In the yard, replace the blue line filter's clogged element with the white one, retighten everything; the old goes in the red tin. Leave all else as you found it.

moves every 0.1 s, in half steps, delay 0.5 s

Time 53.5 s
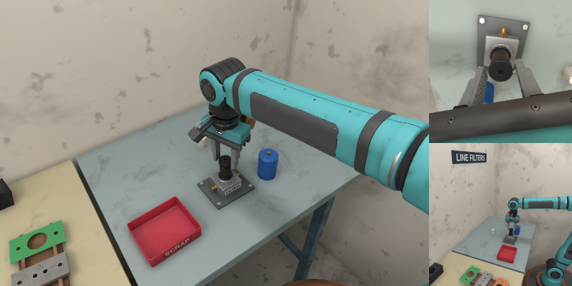C543 R501647389500600500424500565043

R502500498498486500460
R502500498498422500465
R502500498500376500500
R502500498500356500500
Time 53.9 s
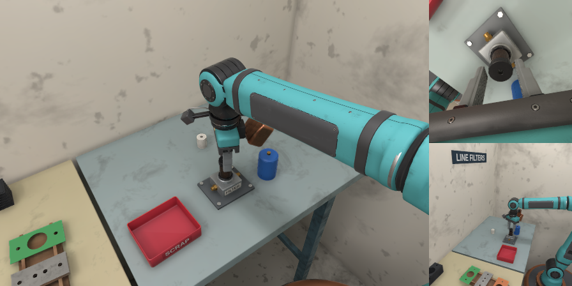C543 R501647389500600501504499600043

R502500498500350500500
R501500498498348499500
R501500498500348500500
R501500499500348500500
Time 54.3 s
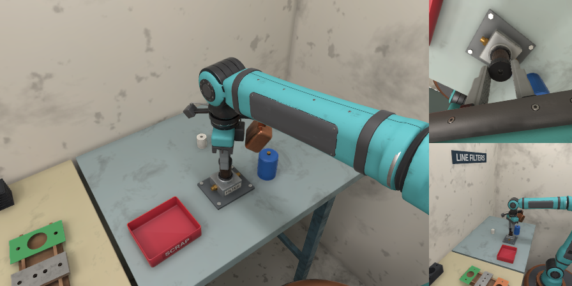C543 R501647389500600501505499600031

R502500499499348498500
R502500499501346497500
R502498500502346498500
R502498498502346498500
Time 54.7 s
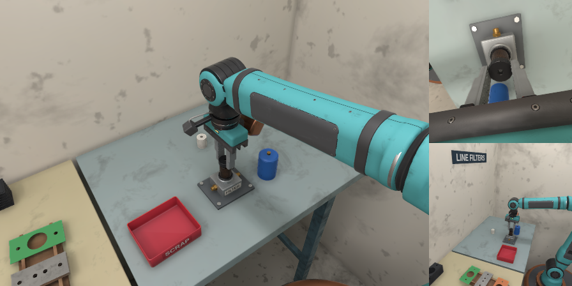C543 R501647389500600500425499566031

R502498498500348498500
R501498498501348498500
R501498498501348498500
R501498499503346500500
